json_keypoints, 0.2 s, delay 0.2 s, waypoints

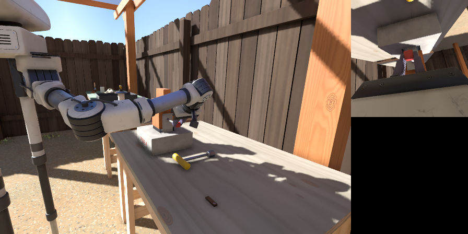R 751 -71 150, -15 70 -70, -98 -21 0, 21. Base. Camera 518 -798 358, 28 93 -23, 96 -29 1
{"arm": {"points": [769.1, -154.5, 234.2, 770.7, -66.2, 150.4, 730.6, -75.0, 150.4]}, "base": [0.0, 0.0, 0.000]}

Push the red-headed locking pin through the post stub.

{"arm": {"points": [757.4, -106.8, 234.9, 750.0, -20.8, 150.9, 730.1, -24.9, 151.0]}, "base": [0.5, -0.3, 0.000]}
